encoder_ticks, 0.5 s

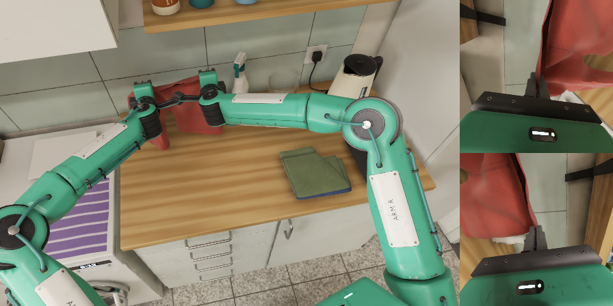R joints 124 2 -132 74 -125 50 -168, 848 -5 1204, 94 -7 -34, 34 -3 94, 3. L joints 120 29 -123 85 43 -39 -2, 858 173 1199, 94 -7 -35, -35 2 -94, 4. Torso joints 628. Base. Camera 118 116 1871, 54 -14 -83, -28 -96 -2
3458,2069,549,2891,630,2621,142,3,3408,2375,643,3010,2534,1602,2023,4,628,0,0,2048

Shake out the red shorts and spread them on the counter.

3465,2082,546,3005,588,2671,232,0,3402,2423,638,3127,2470,1546,2086,0,628,0,0,2048
